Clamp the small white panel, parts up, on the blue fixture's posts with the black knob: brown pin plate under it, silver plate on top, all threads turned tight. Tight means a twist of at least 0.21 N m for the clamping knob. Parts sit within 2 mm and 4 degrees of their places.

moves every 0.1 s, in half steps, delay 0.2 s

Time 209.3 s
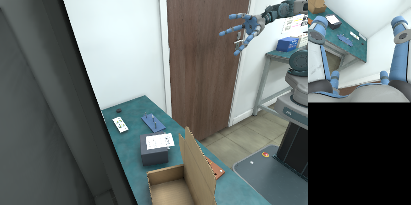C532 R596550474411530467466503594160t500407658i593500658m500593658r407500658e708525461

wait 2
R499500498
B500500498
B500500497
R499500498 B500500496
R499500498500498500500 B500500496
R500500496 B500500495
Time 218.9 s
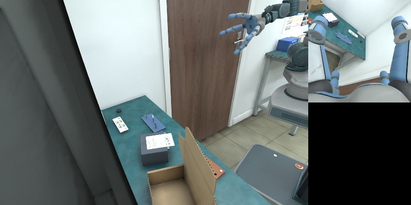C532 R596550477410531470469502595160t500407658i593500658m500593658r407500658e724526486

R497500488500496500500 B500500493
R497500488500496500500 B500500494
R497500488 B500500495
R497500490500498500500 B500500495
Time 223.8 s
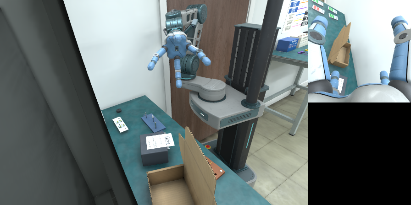C532 R517550391495531405400502506160t500407658i593500658m500593658r407500658e556526512

Rm500486504
Ri497500500m500481506r503500500
Rm500481505
Rm500485503
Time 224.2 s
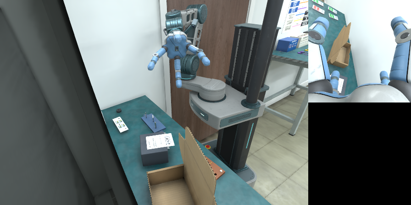C532 R517550390495531405400502506160t500410658i591500657m500591658r409500657e556526512

Rm500490501
Rm500491500
Rm500493500
Rm500493499
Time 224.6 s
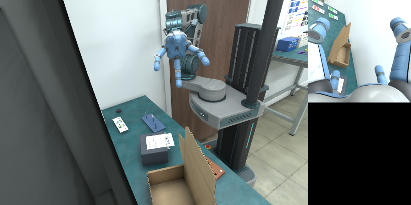C532 R517550390495531405400502506140t500411658i590500657m500570663r410500657e556526512

Rm500493499
Rm500494499
Rm500494499
R500504500503500501500m500494498
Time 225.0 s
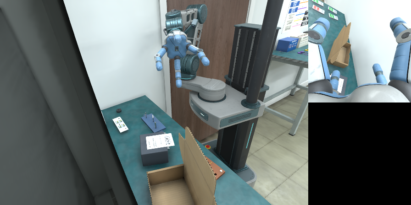C532 R517550390495531405400502506130t500411658i590500657m500560662r410500657e556526512

R503522496514498506500m500494498
R506544490531494514500m500494498
R513568480550486520500m500493498
R518588473566482526500m500493498
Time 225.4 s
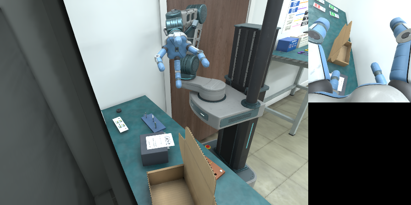C532 R517552390495535406400500506124t500411658i590500657m500554661r410500657e555526512

R529596464573476526500m500495498
R541592456577470525500
R555584444579466521500
R567578436578464518500
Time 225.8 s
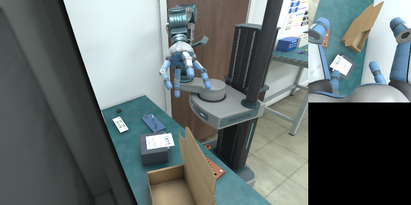C532 R521571386497571430402484488117t500411658i590500657m500546658r410500657e540524501

R568586435568466511500
R560598441556470506500
R542612455541478502500
R527620469525486501500
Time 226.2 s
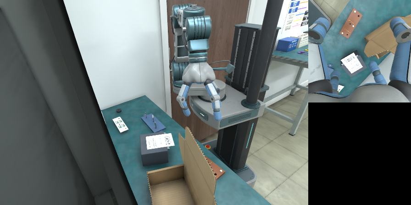C532 R534590374499597477412489454115t500411658i590500657m500545658r410500657e532522461

R514618482512492501500
R505608491
R502586495499500498500
R499558498e500518487
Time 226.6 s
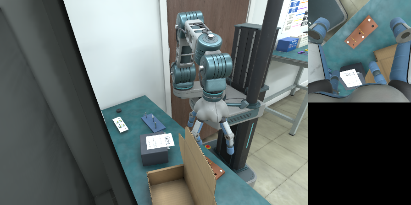C532 R541615367500600500418500443115t500411658i590500657m500545658r410500657e534528436

R498528501
hold
hold
hold
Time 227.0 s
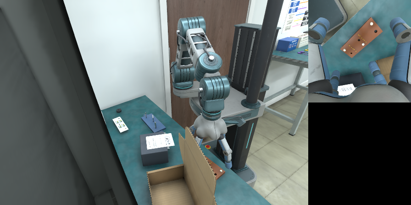C532 R541628367500600500418500442115t500411658i590500657m500545658r410500657e534532431

hold
hold
R500520500
R500542500
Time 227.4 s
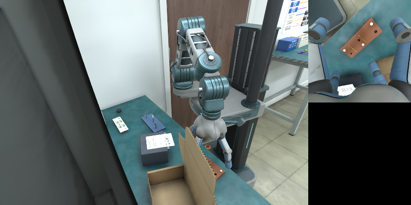C532 R541628367500600500418500442115t500411658i590500657m500545658r410500657e534532432

R500562500
R500570500
R500560500
R500542500
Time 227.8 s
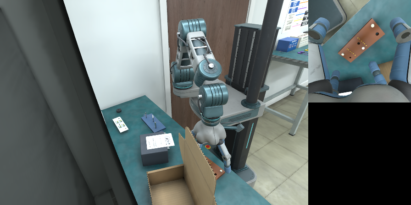C532 R541638367500600500418500443115t500411658i590500657m500545658r410500657e535535427

R499530503
R499522503
R500512500
hold
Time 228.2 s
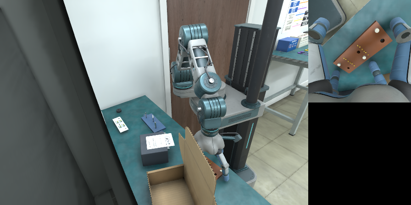C532 R541647367500600500418500443115t500411658i590500657m500545658r410500657e535538424

R501508502502498499500
Rr501500500
hold
Rr502500500
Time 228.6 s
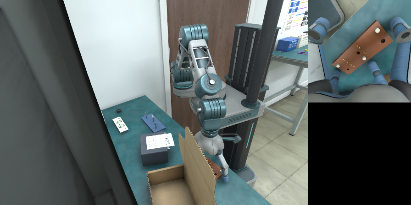C532 R541647367499600499418499443114t500411658i590500657m500544657r410500657e535538424

R503502501
R503498501r501500501
R502496499
R500498500r499500500
hold
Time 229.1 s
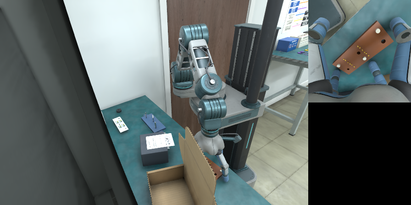C532 R541647367500600500418499442115t500411658i590500657m500545657r412500658e535538424

Rm500499500
Ri499500499r500500499
Ri494500502r506500502
Ri493500502r507500502
Ri492500502r507500502
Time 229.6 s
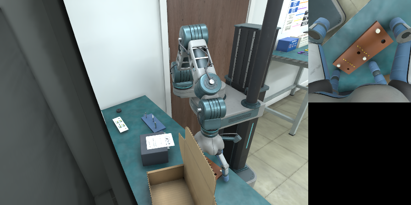C532 R541647367500600500419500442115t500411658i588500657m500545657r412500658e535538424

Ri495500501
Ri496500500r503500500
Ri496500500r503500500
Ri496500500
Ri495500500r503500500
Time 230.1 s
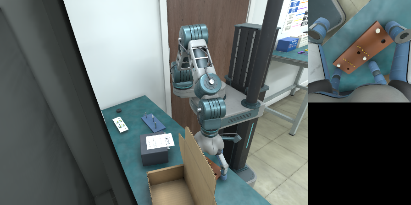C532 R541647367500600500419500442115t500411658i580500659m500545657r419500659e535538424

R500500500i494500500r504500500
Ri494500501r504500500
Ri492500501r505500500
Ri490500501m500501500
R500496500r505500501
R499478503i492500501r506500501
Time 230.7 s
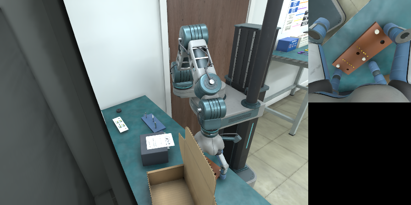C532 R541647367500600500419500442115t500411658i576500659m500545657r421500659e535538424

R499456512
R495434536
R489424563500502500500
R475428586
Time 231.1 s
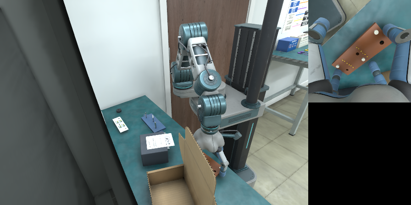C532 R541642368500600500419500442115t500411658i575500659m500545657r420500658e535535427

R460440595502502499500
R443456597502504499500
R430472599503504501500
R422484596503504501500
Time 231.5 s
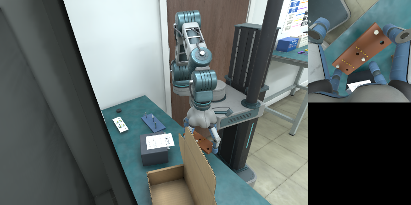C532 R534626387500600499418500443115t500411658i575500659m500545657r420500658e532525453

R416492592503504501500
R412498588502504499500
R409502583502504499500
R403506574503504501500
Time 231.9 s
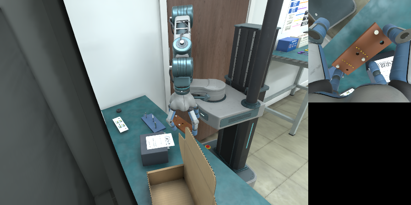C532 R519623405500600499416500445115t500411658i575500659m500545657r420500658e531523468

R398510565501504502500
R399514552501504502500
R405516538501504502500
R423516520
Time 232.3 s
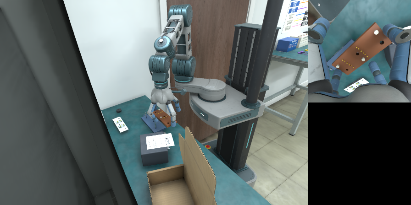C532 R499624422501600500415500448115t500411658i575500659m500545657r420500658e529523476

R447512510501502502500e475514490
R475506503
hold
hold
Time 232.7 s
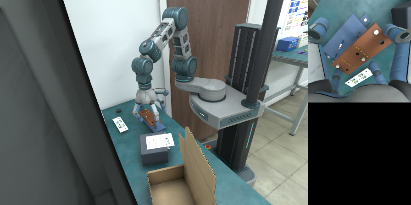C532 R482628427501600500414501449116t500411658i575500659m500545657r420500658e523525474

hold
R508500521
R518502540500502500500
R523506551
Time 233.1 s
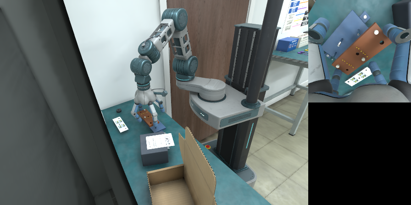C532 R481628427500600500414500449116t500411658i575500659m500545657r420500658e523526473

R522512549500502500500
R513520531
R504524513
R501526502
